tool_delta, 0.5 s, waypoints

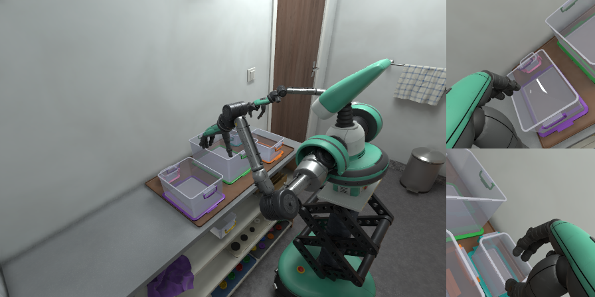R 165 664 1413, -29 96 1, -95 -29 14, 32, tips 15 23 124, 23 70 125, 6 71 125, -10 40 66, -22 39 59. L -44 505 794, 0 100 0, 71 0 -70, 96, tips 15 12 123, 21 -106 124, 4 -106 125, -13 -107 122, -28 -104 102. Base. Camera 866, -3 54 84, 100 6 0

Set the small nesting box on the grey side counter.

R420503587492503482501t500500500i500500500m500500501r500500500l500500500 L500500500
